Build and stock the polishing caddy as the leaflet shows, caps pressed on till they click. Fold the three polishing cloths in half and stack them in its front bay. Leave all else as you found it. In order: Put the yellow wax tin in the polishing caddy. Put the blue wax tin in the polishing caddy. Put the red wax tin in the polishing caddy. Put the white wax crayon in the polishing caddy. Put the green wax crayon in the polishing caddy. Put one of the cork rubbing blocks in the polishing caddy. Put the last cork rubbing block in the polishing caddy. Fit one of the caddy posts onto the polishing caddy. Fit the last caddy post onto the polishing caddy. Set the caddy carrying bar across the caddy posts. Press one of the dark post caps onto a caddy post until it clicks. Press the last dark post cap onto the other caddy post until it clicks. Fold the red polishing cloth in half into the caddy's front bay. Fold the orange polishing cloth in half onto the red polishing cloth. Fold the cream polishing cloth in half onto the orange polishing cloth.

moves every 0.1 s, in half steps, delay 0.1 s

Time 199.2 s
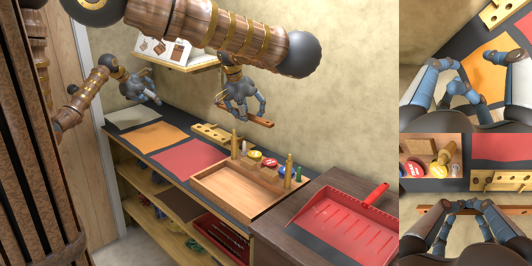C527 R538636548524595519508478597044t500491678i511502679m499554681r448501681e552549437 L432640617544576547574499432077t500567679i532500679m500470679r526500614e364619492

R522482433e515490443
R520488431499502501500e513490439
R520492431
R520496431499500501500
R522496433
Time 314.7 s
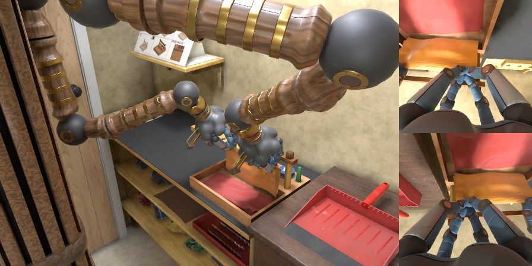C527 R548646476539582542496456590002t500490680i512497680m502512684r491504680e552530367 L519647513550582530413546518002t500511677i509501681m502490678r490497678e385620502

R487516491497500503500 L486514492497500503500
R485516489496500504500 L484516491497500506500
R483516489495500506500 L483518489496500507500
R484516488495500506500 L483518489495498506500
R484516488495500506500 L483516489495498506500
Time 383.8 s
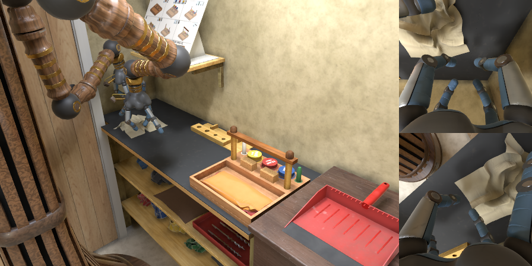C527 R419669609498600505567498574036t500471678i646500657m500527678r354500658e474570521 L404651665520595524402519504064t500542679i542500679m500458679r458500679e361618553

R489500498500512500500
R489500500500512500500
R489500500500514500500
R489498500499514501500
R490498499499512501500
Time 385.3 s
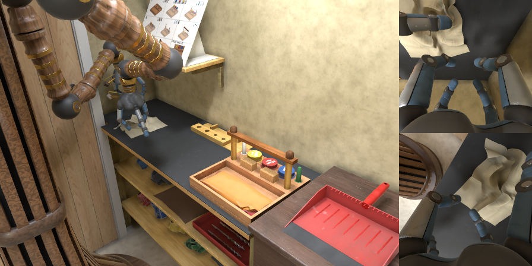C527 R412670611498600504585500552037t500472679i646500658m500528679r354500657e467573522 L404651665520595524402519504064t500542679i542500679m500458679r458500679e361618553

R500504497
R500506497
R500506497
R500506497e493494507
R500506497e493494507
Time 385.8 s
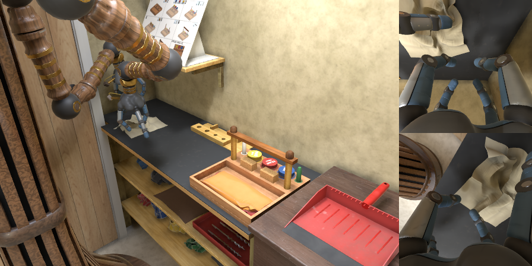C527 R412672611498600504585500552037t500472679i646500658m500528679r354500657e467573522 L404651665520595524402519504064t500542679i542500679m500458679r458500679e361618553

R500506497
R500506497500500500500
R500504497
R500502497
R500502497
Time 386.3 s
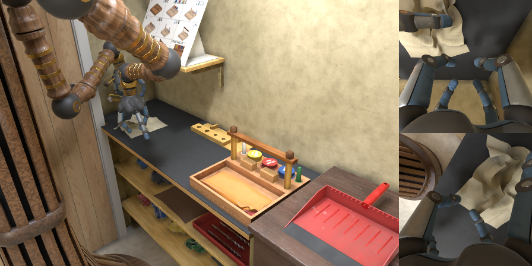C527 R412674611498600504585500552037t500472679i646500658m500528679r354500657e466573523 L404651665520595524402519504064t500542679i542500679m500458679r458500679e361618553

hold
hold
R498504496
R498508496
R498510496
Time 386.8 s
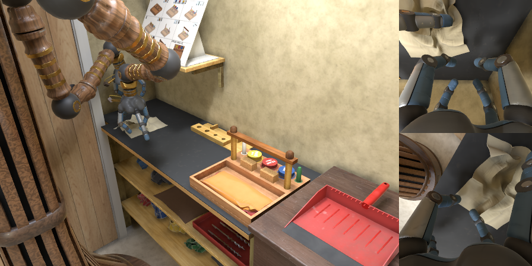C527 R412675611498600504585500552037t500472679i646500658m500528679r354500657e465573522 L404651665520595524402519504064t500542679i542500679m500458679r458500679e361618553

R500510497499500501500
R500510497
R500508497
R500506497
hold
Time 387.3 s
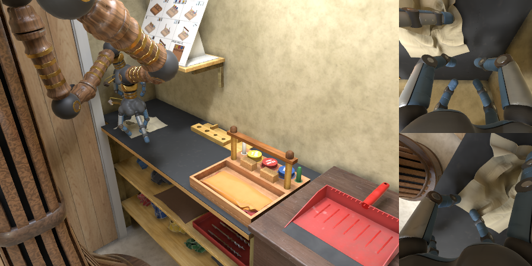C527 R412678610497600503585501552037t500472679i646500658m500528679r354500657e463574522 L404651665520595524402519504064t500542679i542500679m500458679r458500679e361618553

R500498497
hold
hold
R500500497
R500502497
hold
hold
Rm500502501
R500502497
hold
R498502496
Rm501503501
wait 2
Rt500504500m500497501
hold
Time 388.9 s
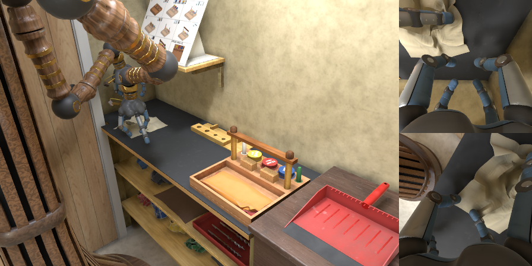C527 R412679611497600503585500552037t500472679i646500658m500528678r354500657e463575522 L404651665520595524402519504064t500542679i542500679m500458679r458500679e361618553

R500504497t500505500
R498504496t500505500m500501500
Rt500505500m500501500
R497502494t500505500
Rt500505500m500501501
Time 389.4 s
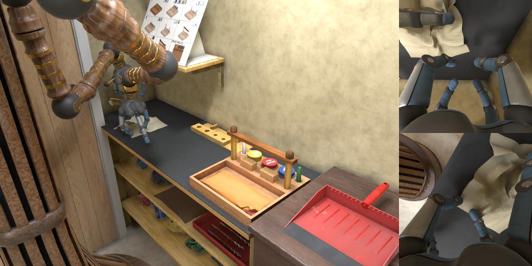C527 R412678611498600503585500552029t500479679i646500658m500527678r354500657e463575522 L404651665520595524402519504064t500542679i542500679m500458679r458500679e361618553

Rt500505500
Rt500506500
Rt500506499
Rt500506499
Rt500506499
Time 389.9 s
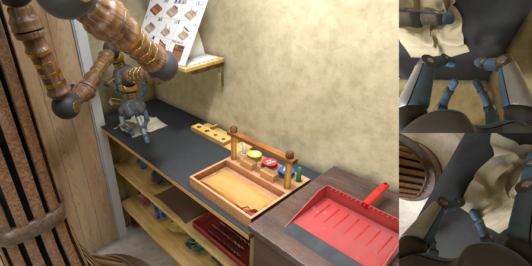C527 R412678611497600503585500552021t500486679i646500658m500527679r354500657e463575522 L404651665520595524402519504064t500542679i542500679m500458679r458500679e361618553

Rt500505500
R498504496t500505500m500501500
Rt500505500
Rt500506500
Rt500506500
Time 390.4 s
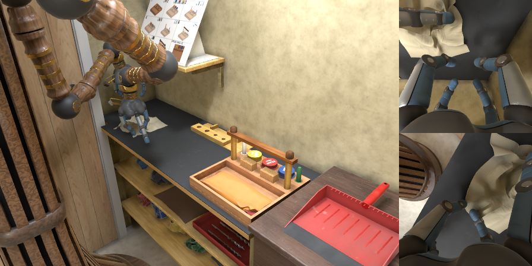C527 R412678611497600503585501552016t500493680i646500658m500528679r354500657e463575522 L404651665520595524402519504064t500542679i542500679m500458679r458500679e361618553

R501504499t500506497i499500501m500492497r502500502
Rt500510492i495500504m500483493r507500506
R504502498t500514489i491500507m500478489
R500498497t500510493i492500507m500484492r508500506
R500498497i492500506r508500506
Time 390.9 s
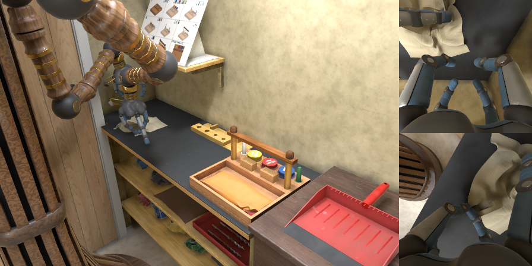C527 R412679611497600503585501552000t500503674i639500663m500517674r360500662e463575522 L404651665519595524402519504064t500542679i542500679m500458679r458500679e361618553

R498500496i492500506r508500506
R498502496i492500506r508500505
R499504499i492500505r508500505
R499504499i494500504r508500505
Ri498500501r508500505
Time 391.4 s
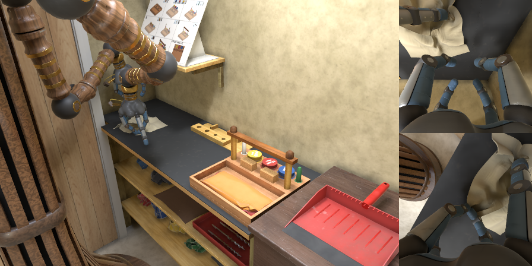C527 R412679611497600503585501552000t500503674i628500671m500517675r372500670e463575522 L404651665520595524402519504064t500542679i542500679m500458679r458500679e361618553

Ri497500502r509500505
R500502497r507500503
hold
Ri499500500r506500503
Rr508500504
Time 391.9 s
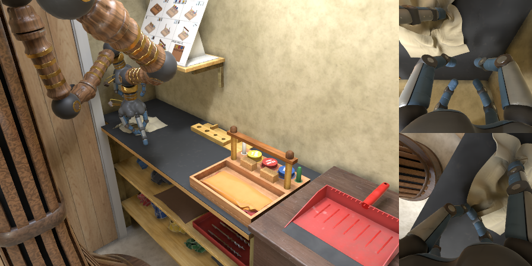C527 R412679610497600503585501552000t500503674i625500674m500517675r377500673e462575523 L404651665520595524402519504064t500542679i542500679m500458679r458500679e361618553

hold
Ri497500501
Ri495500502
hold
Ri495500502
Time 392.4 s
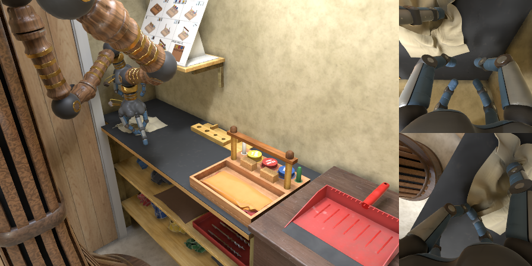C527 R412679610498600503585501552000t500503674i621500675m500517675r378500674e462575523 L404651665520595524402519504064t500542679i542500679m500458679r458500679e361618553

Ri495500502
hold
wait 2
R500500497
R500496497
R500492497
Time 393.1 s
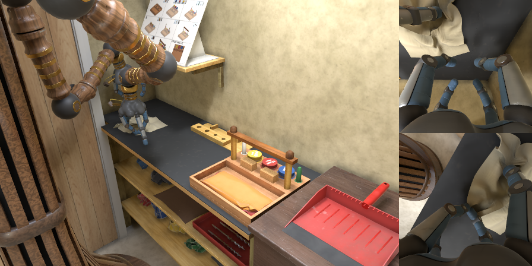C527 R412679610498600502585501552000t500503675i616500677m500517675r379500675e462575523 L404651665520595524402519504064t500542679i542500679m500458679r458500679e361618553

R501488496
R501484496r503500501
R503482494
R503480494
R501482496t500494505i530500481m500506504r469500480
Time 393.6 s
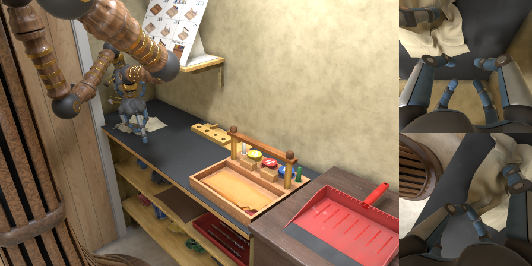C527 R412676610497600503585501552000t500503675i615500677m500517675r385500677e465575522 L404651665520595524402519504064t500542679i542500679m500458679r458500679e361618553

R501488496t500496505m500503504
hold
R500498497t500499502m500498502
R500498497t500492499i503500497m500493500
R500494497t500488498m500499500
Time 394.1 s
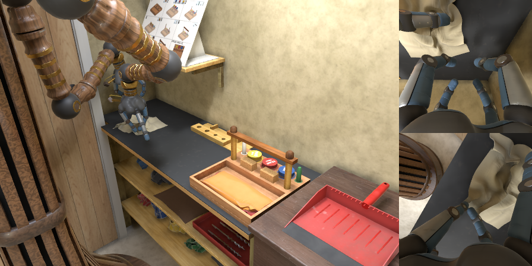C527 R412674610497600503585501552002t500498680i645500658m500520679r355500658e466574521 L404651665520595524402519504064t500542679i542500679m500458679r458500679e361618553

R501492499500498500500t500481498m500506500
R504488501500496500500t500477500m500513500
R507484501501494499500t500480501m500513500
R509480503501492499500t500488500
R510478504500492500500
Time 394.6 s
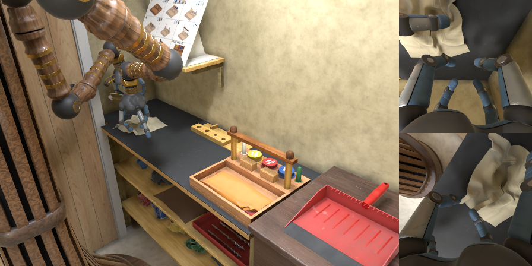C527 R414671610498600504583500555039t500470679i646500657m500529679r354500657e467573522 L404651665520595524402519504064t500542679i542500679m500458679r458500679e361618553

R513480507500492500500t500499500
R516482509
R519486512500498500500
R520490513
R519494512
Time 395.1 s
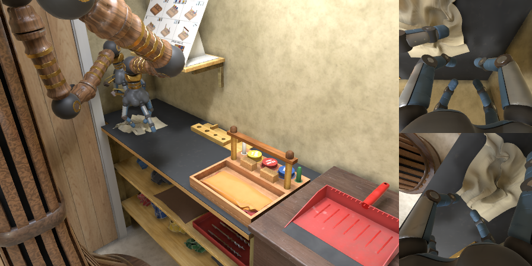C527 R418667614497600503581500559044t500468679i646500657m500531679r354500657e469571523 L404651665520595524402519504064t500542679i542500679m500458679r458500679e361618553

R519496509
R514496508
R512496505e499490507
R507498504
R506498503
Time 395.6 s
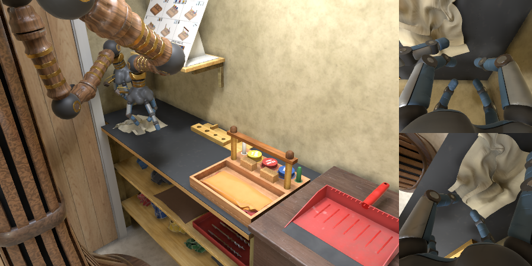C527 R422666617497600503581500559044t500468679i646500657m500531679r354500657e469569524 L404651665520595524402519504064t500542679i542500679m500458679r458500679e361618553

hold
hold
R503498497t500499500m500502500
R503500500t500496500m500504500
R504504501501504499500
R504506504501506499500
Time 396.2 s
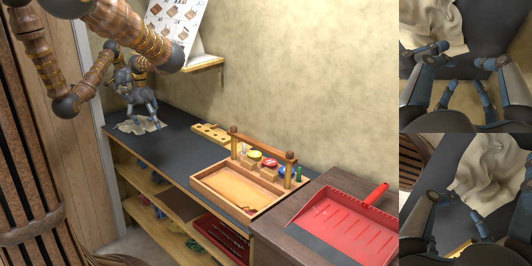C527 R423667617497600503581500559047t500467679i646500657m500533679r354500657e469569524 L404651665520595524402519504064t500542679i542500679m500458679r458500679e361618553

R506508505500506500500
R507508507500506500500
R509512505501506499500
R506514505503506500500
R503516503
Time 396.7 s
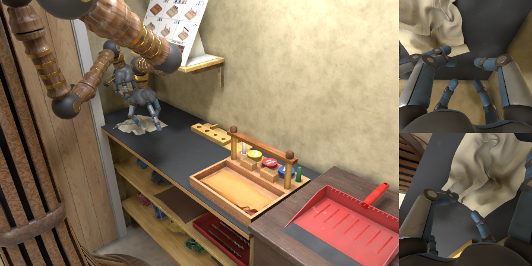C527 R425669620498600503584500554052t500464679i646500657m500535679r354500657e466569525 L404651665520595524402519504064t500542679i542500679m500458679r458500679e361618553

R503516500
R503518497
R500518497500500500500
R500516497
R498512496
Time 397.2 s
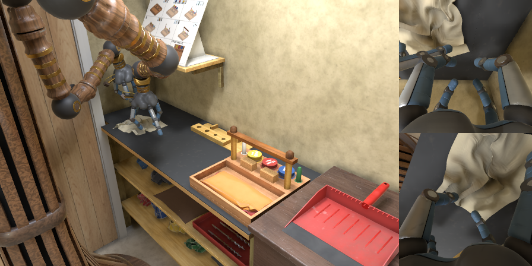C527 R426675620498600504585500553052t500464679i646500657m500535679r354500657e463571525 L404651665520595524402519504064t500542679i542500679m500458679r458500679e361618553

R500510497
R500506497
R500504497
R500502497
hold
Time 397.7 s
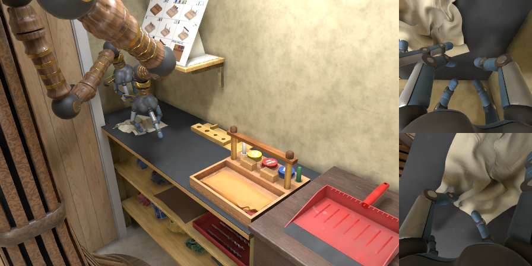C527 R426678620498600504585500553052t500464679i646500657m500535679r354500657e462572526 L404651665520595524402519504064t500542679i542500679m500458679r458500679e361618553

hold
R500498497
R500500497
R500502497
R500504497
hold
R500504497t500501500
hold
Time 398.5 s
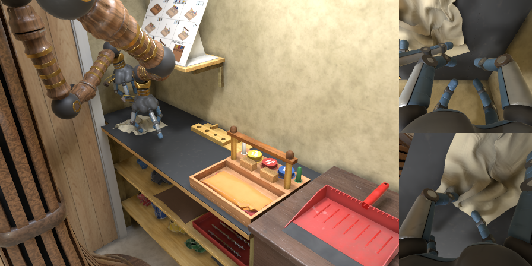C527 R426678620498600504585500553052t500464679i646500657m500535679r354500657e461572526 L404651665520595524402519504064t500542679i542500679m500458679r458500679e361618553

Rm501501500
hold
Rm501501501
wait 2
Rt500505500m500496500
Rm500495500
R500502497t500499500
Rt500499500m500495500
Rm500495500
Rm500495500
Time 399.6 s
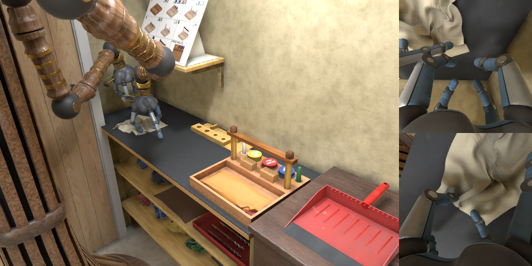C527 R425678620497600504585500553047t500464679i646500657m500531679r354500657e461572526 L404651665520595524402519504064t500542679i542500679m500458679r458500679e361618553

Rm500494500
Rm500494500
Rm500494500
Rt500502499m500497499
Rt500508497i498500502m500490495r502500502
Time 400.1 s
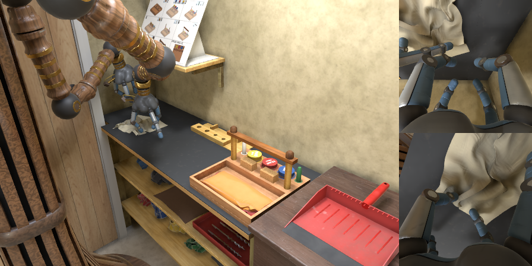C527 R426678621498600504585500553044t500463680i646500657m500527680r354500657e461572526 L404651665520595524402519504064t500542679i542500679m500458679r458500679e361618553

Rt500514495i495500504m500482491r506500505
Rt500516493i492500506m500479488r508500506
Rt500511495i492500506m500485492r508500506
Rt500506498i492500506m500492496r508500506
Rt500491506i507500495m500514510r493500494
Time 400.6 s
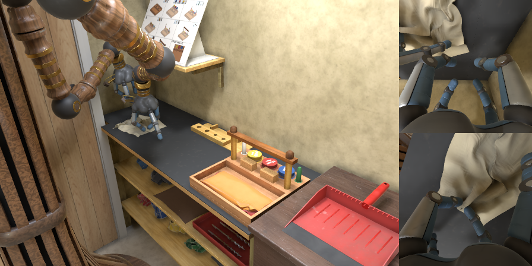C527 R426679621498600504585500553008t500479673i639500663m500506669r362500663e461572526 L404651665520595524402519504064t500542679i542500679m500458679r458500679e361618553

Rt500493506m500512510r491500493
Rt500496504m500509508
Rt500503502m500500502
Rt500506502m500497501
Rt500506501m500496500
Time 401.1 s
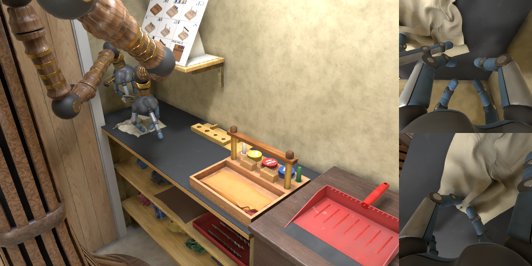C527 R426679620498600504585500553020t500476678i645500658m500515678r355500658e461572526 L404651665520595524402519504064t500542679i542500679m500458679r458500679e361618553

Rt500506500m500495500
Rt500500499m500494500
Rm500494499
Rt500498500m500493500
Rm500493501
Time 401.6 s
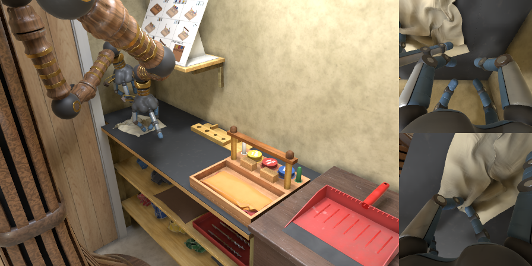C527 R426678621498600504585500553011t500480679i646500658m500510680r355500658e461572526 L404651665520595524402519504064t500542679i542500679m500458679r458500679e361618553

Rm500493500
Rt500505498m500492496
Rt500510495i495500504m500485490r505500505
Rt500515492i492500506m500479485r508500506
Rt500513493i492500506m500481487
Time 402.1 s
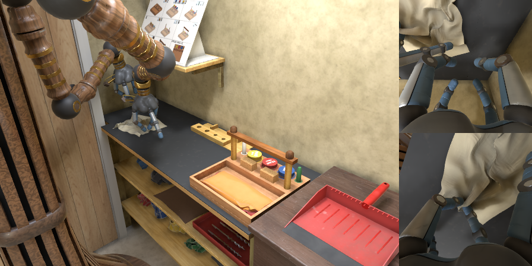C527 R426679621498600504585499553001t500482678i645500658m500502678r355500658e461572526 L404651665520595524402519504064t500542679i542500679m500458679r458500679e361618553

Ri492500506r508500506
Ri492500506r508500506
Ri492500505r508500505
Ri492500505r508500505
Ri492500505r508500505
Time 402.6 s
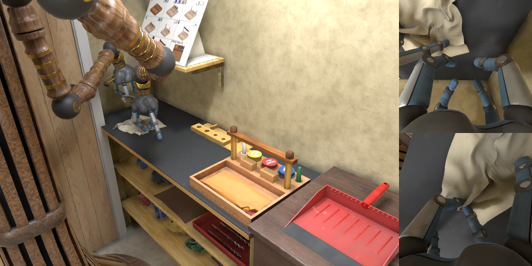C527 R426679621498600504585499553000t500483678i632500668m500502678r368500668e461572526 L404651665520595524402519504064t500542679i542500679m500458679r458500679e361618553

Ri492500505r508500505
Ri491500505r509500505
R498498496i491500504r508500504
R497494494i493500503r506500503
R498490493m500481487r504500502
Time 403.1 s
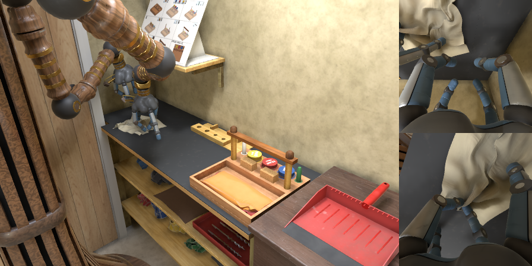C527 R426679621498600504585500553000t500483678i620500675m500502678r380500675e461572526 L404651665520595524402519504064t500542679i542500679m500458679r458500679e361618553

R498486493r503500501
R498484493
R500482492
R500480489
R500482489
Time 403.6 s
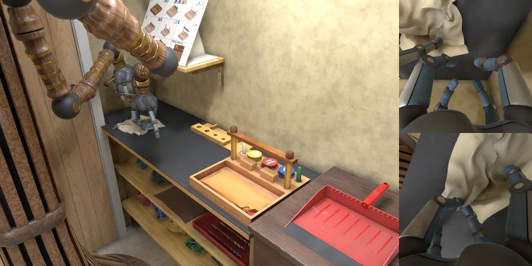C527 R425675619498600504585500553000t500483678i616500677m500502678r385500677e464572524 L404651665520595524402519504064t500542679i542500679m500458679r458500679e361618553

R501484487
R502484486
R502484486
R502486486
R504490484
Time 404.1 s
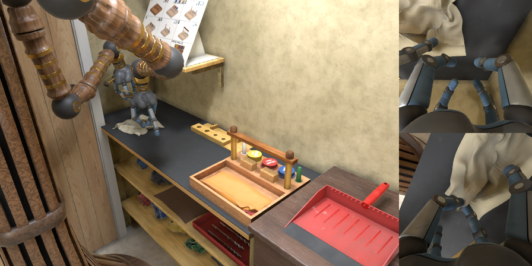C527 R426671617498600504585499553000t500483678i616500677m500502678r385500677e469572522 L404651665520595524402519504064t500542679i542500679m500458679r458500679e361618553

R505492486
R502492489
R503494491
R501494493
hold
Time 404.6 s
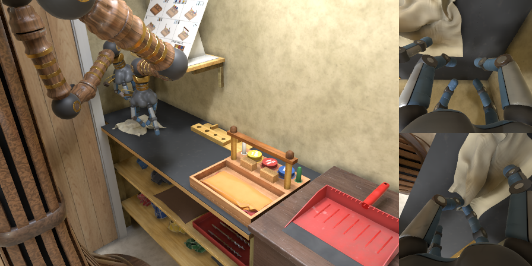C527 R427669614498600504585499553000t500483678i616500677m500502678r385500677e472573520 L404651665520595524402519504064t500542679i542500679m500458679r458500679e361618553

hold
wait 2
R501498496
R503498494
R505498491
R507498487
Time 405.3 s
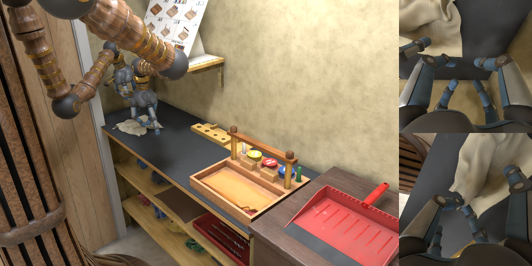C527 R427669613498600504585500553000t500483678i616500677m500502678r385500677e472573519 L404651665520595524402519504064t500542679i542500679m500458679r458500679e361618553

R511498483500498500500e514498494
R515498478e519498488
R520498472500498500500e522504482
R520500470e523508478
R523500469500498500500
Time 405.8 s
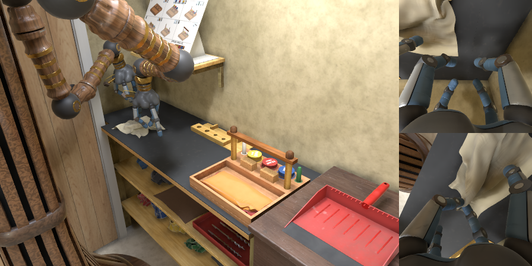C527 R430669609498600504584499554000t500483678i616500677m500502678r385500677e478574515 L404651665520595524402519504064t500542679i542500679m500458679r458500679e361618553

R520498470
R520498470499498501500
R522498471499496501500
R523498469
R522500468499498499500e522500479
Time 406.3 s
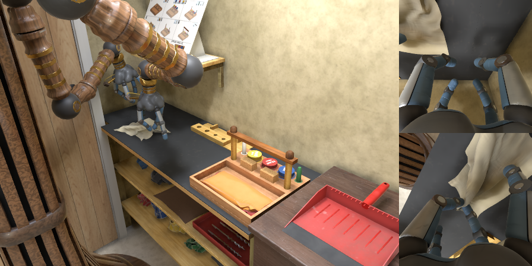C527 R436669601497600504583500556000t500483678i616500677m500502678r385500677e485576507 L404651665520595524402519504064t500542679i542500679m500458679r458500679e361618553

R520500470500498500500
R522498471500498500500
R522498471
R520498472500498500500
R517500472500496500500
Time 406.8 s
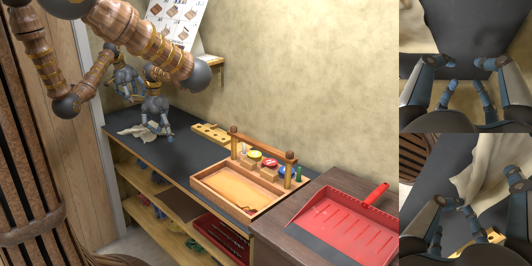C527 R442669594497600504582500558000t500483678i616500677m500502678r385500677e491578500 L404651665520595524402519504064t500542679i542500679m500458679r458500679e361618553

R516498477
R514498483e512494492
R509498487497500500500e508494497
R507498490e504498496
R503500491e503500497
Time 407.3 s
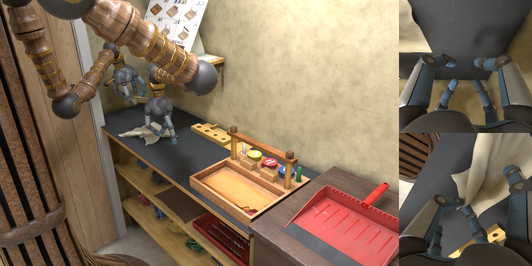C527 R446669589497600504581500559000t500483678i616500677m500502678r385500677e495578495 L404651665520595524402519504064t500542679i542500679m500458679r458500679e361618553

hold
R501498496
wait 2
Ri498500500r501500500
Ri496500501r503500501
Ri491500504r509500504
Ri491500503r509500503
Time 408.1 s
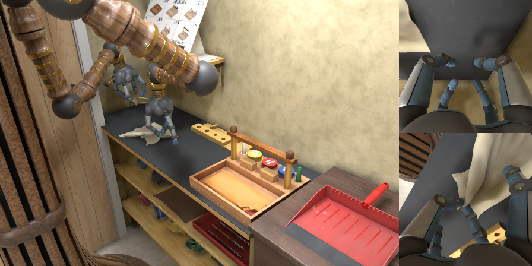C527 R447669588497600503581501559000t500483678i614500677m500502678r386500677e495578494 L404651665520595524402519504064t500542679i542500679m500458679r458500679e361618553

Ri491500503r509500503
Ri491500503r509500503
Ri491500503r509500503
Ri491500503r509500503
Ri491500502r509500502
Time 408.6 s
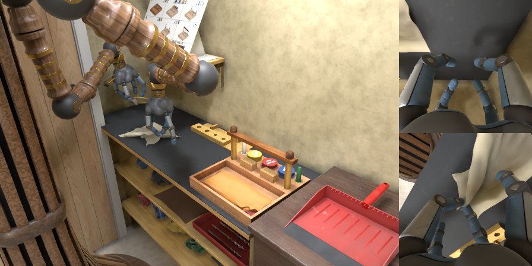C527 R447669588497600503581501559000t500483678i601500682m500502678r399500682e495578494 L404651665520595524402519504064t500542679i542500679m500458679r458500679e361618553

Ri490500502r510500502
Ri490500502r510500502
Ri490500502r510500502
Ri490500501r510500501
Rt500506499i503500498m500504501r497500498
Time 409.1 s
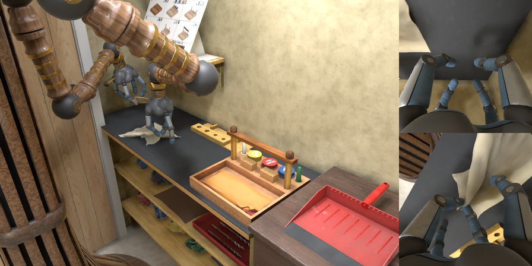C527 R447669588497600503581501559000t500483678i587500685m500502678r413500685e495578494 L404651665520595524402519504064t500542679i542500679m500458679r458500679e361618553

Ri490500501r510500501
Rt500506499i490500501r510500501
Rt500506499i490500501m500504501r510500501
Rt500506499i490500500m500502500r510500500
Rt500506499i490500500r510500500
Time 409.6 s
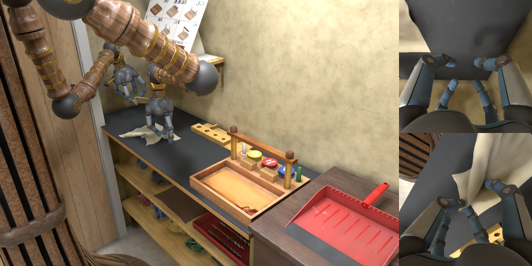C527 R447669588497600503581501559001t500488678i575500686m500508680r425500686e495578494 L404651665520595524402519504064t500542679i542500679m500458679r458500679e361618553

Rt500505498i490500500m500498498r510500500
Ri491500500m500496498r510500500
Rt500505497i491500499m500495497r509500499
Rt500507496i491500499r509500499
Rt500506496i491500499r509500499
